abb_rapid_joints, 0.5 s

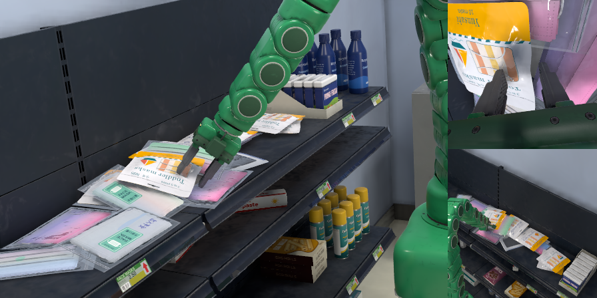R joints -27 3 -4 34 -6 -2 -83, 580 244 45, 61 22 -76, -65 -41 -64, 46. Camera -266 1478 521, 50 -82 -27, -86 -50 -10
MoveAbsJ [-26.5,2.7,-3.7,34.1,-5.5,-1.6,-83.3], vmax, fine, tool0;
g_MoveTo 46.3;

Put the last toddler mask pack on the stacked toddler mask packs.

MoveAbsJ [-26.6,4.2,-2.2,30.5,-6.8,5.1,-84.1], vmax, fine, tool0;
g_MoveTo 62.3;
